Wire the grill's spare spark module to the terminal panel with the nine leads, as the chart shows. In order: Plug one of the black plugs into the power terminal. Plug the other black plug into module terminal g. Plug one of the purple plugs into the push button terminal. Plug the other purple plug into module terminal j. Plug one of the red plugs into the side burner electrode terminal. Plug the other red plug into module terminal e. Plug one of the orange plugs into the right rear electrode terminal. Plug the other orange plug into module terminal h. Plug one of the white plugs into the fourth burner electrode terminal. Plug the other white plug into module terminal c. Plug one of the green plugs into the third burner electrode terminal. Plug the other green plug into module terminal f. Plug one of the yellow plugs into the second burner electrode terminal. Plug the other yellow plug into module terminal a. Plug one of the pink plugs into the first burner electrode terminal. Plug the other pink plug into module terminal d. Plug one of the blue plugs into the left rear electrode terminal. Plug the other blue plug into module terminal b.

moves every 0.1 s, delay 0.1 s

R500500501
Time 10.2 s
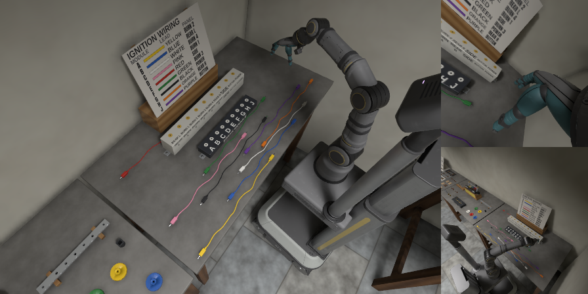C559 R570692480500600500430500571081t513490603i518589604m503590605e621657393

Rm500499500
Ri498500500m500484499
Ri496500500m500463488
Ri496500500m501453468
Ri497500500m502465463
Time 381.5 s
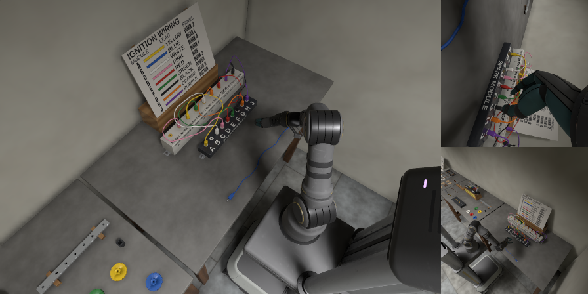C559 R549727422473567569405491472016t512519604i513560606m506536562e569638349

R528507509494522499500
R527507510494522498500
R527507510494522498500
R527507509494522498500
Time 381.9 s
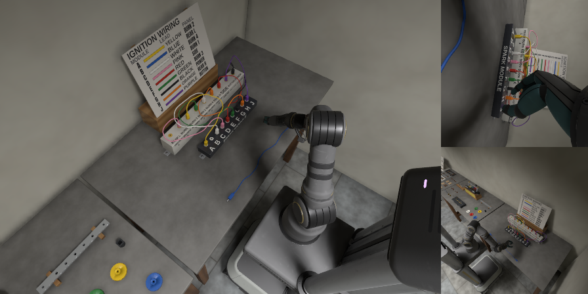C559 R560729425493572569400491499016t512519604i513560606m506536562e570637347

R527507509494523499500
R527507510495523499500
R528507510495522499500
R528507510494522498500
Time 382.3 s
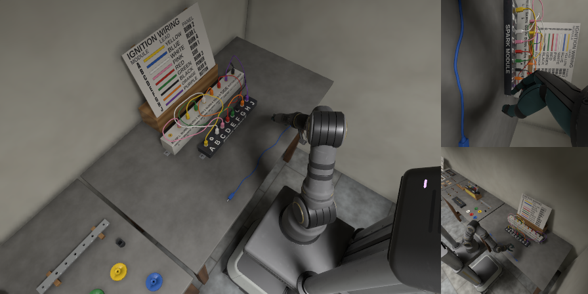C559 R569732428510577563403493525016t512519604i513560606m506536562e570637347

R527508510494521498500
R525511511495520498500
R522514511496516499500
R518516510497512499500
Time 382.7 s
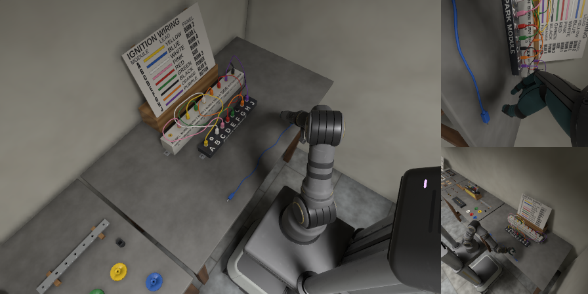C559 R581735432530581551415498553016t512519604i513560606m506536562e570638349

R513516508498507500500
R508514506
R504510504500501500500
hold
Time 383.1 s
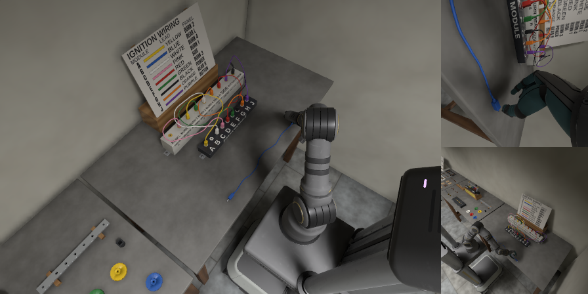C559 R587741434535582545422500562016t512519604i513560606m506536562e569642354

hold
hold
R502504503501501499500
R505510505501502498500
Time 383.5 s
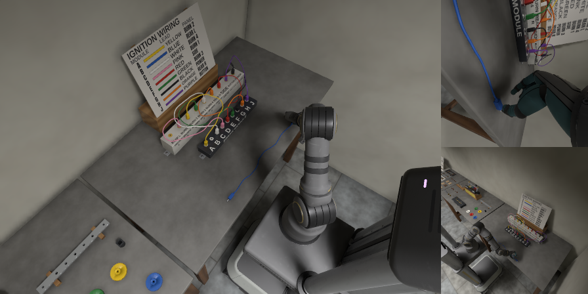C559 R587743435535582545422500562016t512519604i513560606m506536562e569643355

R507516508502503498500
R508519509
R507516509
R506512507
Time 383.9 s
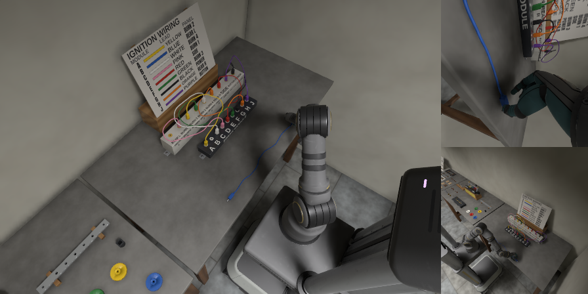C559 R590747437538581545423500564016t512519604i513560606m506536562e568647360

R503507504
hold
R500500501
hold
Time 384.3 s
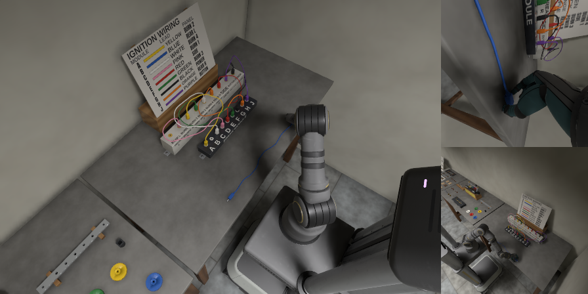C559 R591751439538580545424500564016t512519604i513560606m506536562e568650363

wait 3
Rt500505500i500494500
hold
Ri500494500
Rt500504500i500494500
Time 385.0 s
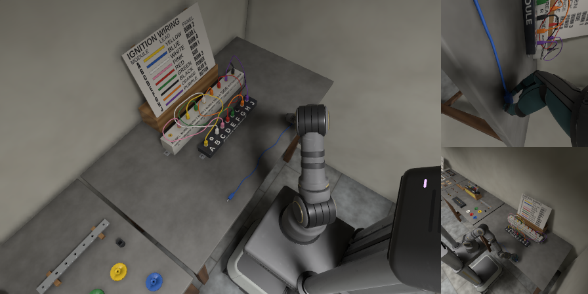C559 R591751439538580545424500564009t513523604i513555606m506536562e568650363

Ri500494500
Rt500504500i501494500
Rt500504500i501493500
Rt500504499i501494498
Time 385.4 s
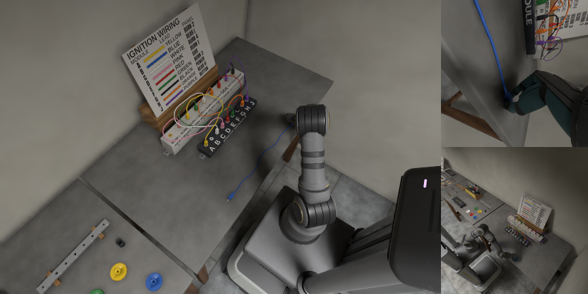C559 R591751439538580545424500564004t513526605i513549606m506536562e568650363

Rt501512496i502486494m500500498
Rt502521491i504479489m500500497
R499498500t503524490i505478489
R499494499t503525490i504477489m500500497
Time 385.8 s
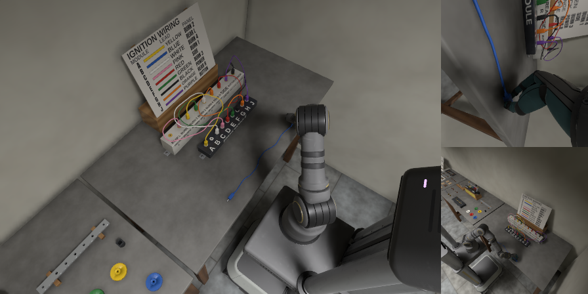C559 R591751439538580545424500564002t512527604i514547605m506536560e568650363

R496487497t503524490m500500497
R491480495499500502500
R483473492497499505500i504477488m500500497
R474468488495499509500
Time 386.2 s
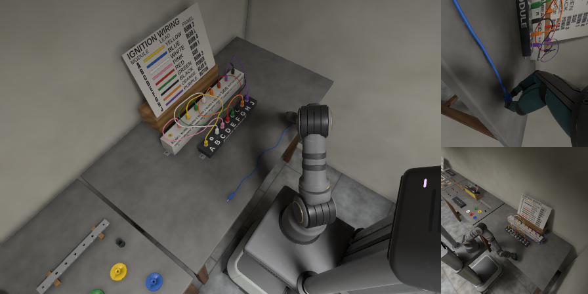C559 R589746438537581545424499564001t512528604i514547606m506536557e568647360

R465467484492498513500
R457467481491498516500t505523490m500501498
R453468480490497518500
R450469479489497519500
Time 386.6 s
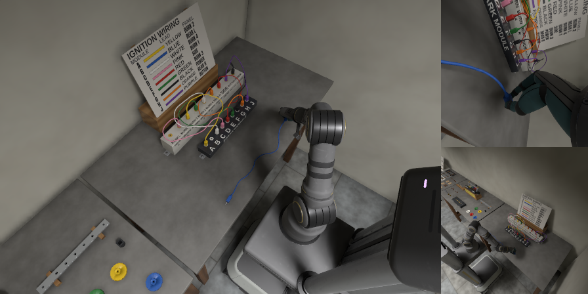C559 R576734432522590538423493563001t511528604i514547606m506537554e570638349

R450470479489497519500
R449470479489497519500
R450470479489497519500
R450471479489497519500
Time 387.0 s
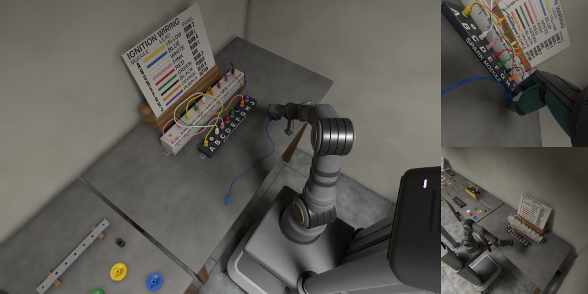C559 R557723424499597526423483562002t512528604i514547606m506537554e571633339

R450471480489497519500
R450471480489497520500
R450471480489497520500
R450471479489497520500
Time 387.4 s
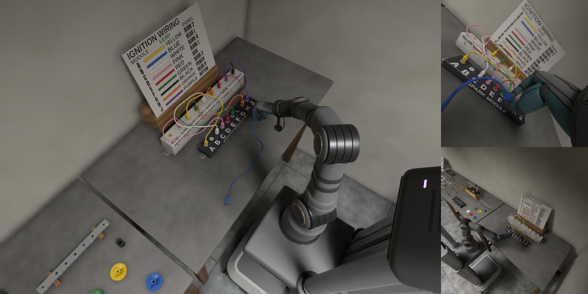C559 R538712415475596512426473562002t512528604i514547606m506537554e571631332

R449472481489497518500
R448475484488497517500
R446481491486497514500t506523490m500501499
R443487497484495511500
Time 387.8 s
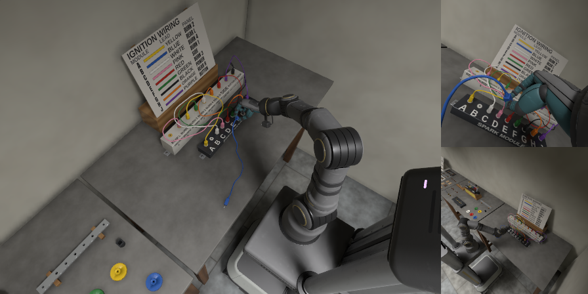C559 R519702408454589497431467564002t512528604i514547606m506537554e571630329

R440494505482494508500
R438499510481494505500
R438502513480494503500
R437503514480493503500
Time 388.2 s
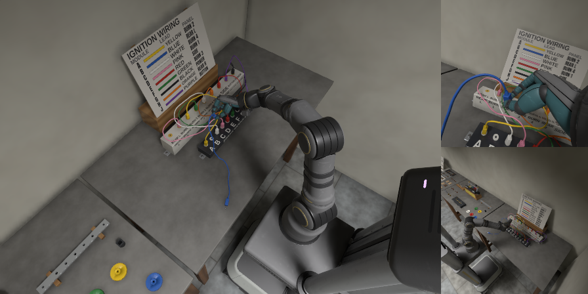C559 R497700409448581474429475566002t515528604i513547605m506538553e564633338

R437503515480493503500
R436504516480493503500
R439507514480494502500
R444511511482495502500t501523490
